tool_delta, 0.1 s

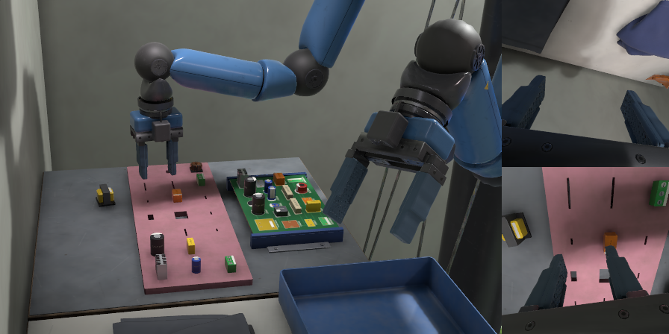R -168 617 1355, 1 100 0, 93 -1 38, 49. L 144 385 729, -43 73 -53, 60 -20 -77, 94. Base. Camera 700, 1 41 91, 100 -3 0

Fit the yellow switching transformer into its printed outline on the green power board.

R522446501501500501500 L500500500500500500500
